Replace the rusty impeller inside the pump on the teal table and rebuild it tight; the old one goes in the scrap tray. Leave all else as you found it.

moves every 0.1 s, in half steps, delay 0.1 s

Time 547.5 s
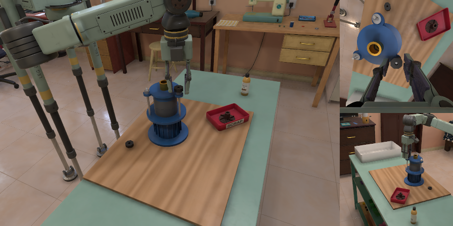C536 R503587404500600500600500496037e416544383

hold
hold
hold
hold
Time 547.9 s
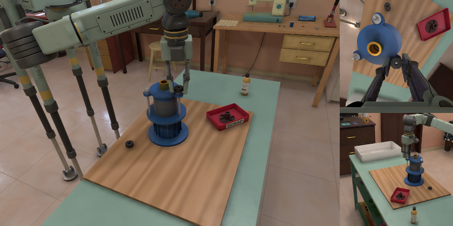C536 R503588404500600500600500496028e416544383

hold
hold
hold
hold
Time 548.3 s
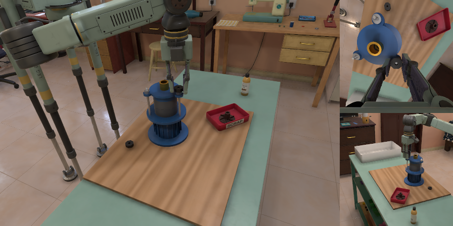C536 R503588404500600500600500496027e416544383

hold
R500500500500540500500
R500500500500582500500
R500500500500602500500
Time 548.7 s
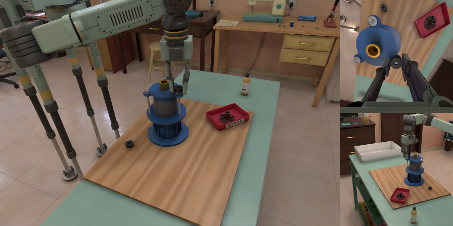C536 R503588404500600500595500468027e416542384

R500500500500598500500
R500500500500600500500
R500500500500602500500
R500500500500602500500
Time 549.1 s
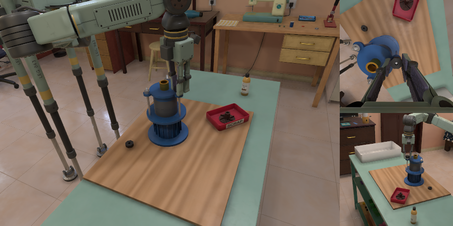C536 R503588404500600500549500413027e415536385

R500500500500600500500
R500500500500602500500
R500500500500600500500
R500500500500602500500e502494502
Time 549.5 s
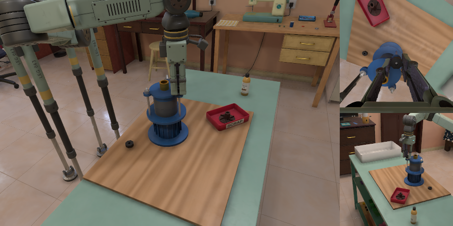C536 R503588404500600500479500402027e414530387

R500500500500598500500e502502500
R500500500500590500500
R500500500500572500500
R500500500500554500500e502504498
